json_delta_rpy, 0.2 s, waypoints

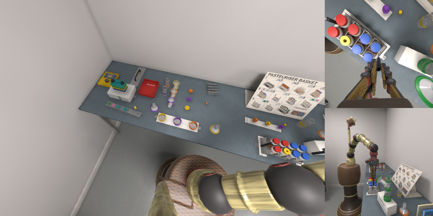R 416 -650 194, 0 0 -100, 68 -73 0, 11. Base. Camera 38 202 893, 45 15 -88, 30 -95 -1

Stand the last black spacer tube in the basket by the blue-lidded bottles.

{"arm": {"position": {"x": 0.5, "y": 0.4, "z": -13.8}, "grip": 0.06}}
